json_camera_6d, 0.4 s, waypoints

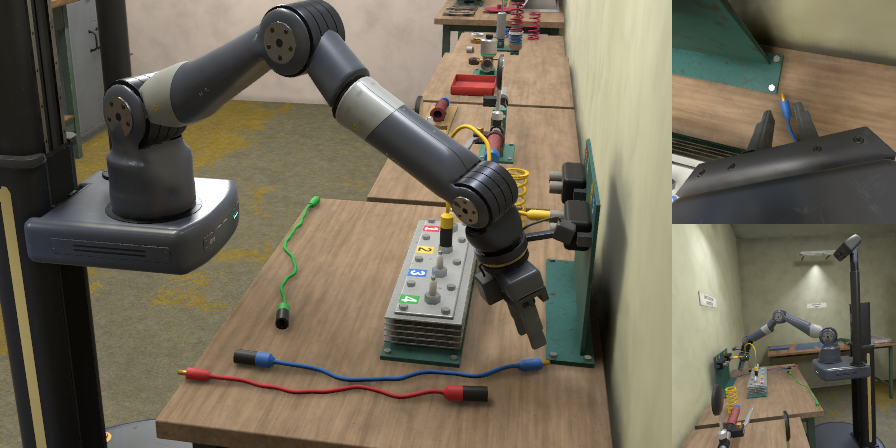R 268 149 1247, 36 83 42, 25 35 -90, 31. Base. Camera 659, 0 -93 -37
{"arm": {"position": [0.268, 0.149, 1.247], "rotation": [0.899, -0.431, 0.081, 0.251, 0.352, -0.902], "gripper": 0.031}, "base": [0.000, 0.000, 0.000]}

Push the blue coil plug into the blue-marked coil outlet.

{"arm": {"position": [0.267, 0.189, 1.263], "rotation": [0.901, -0.430, 0.050, 0.221, 0.358, -0.907], "gripper": 0.031}, "base": [0.000, 0.000, 0.000]}
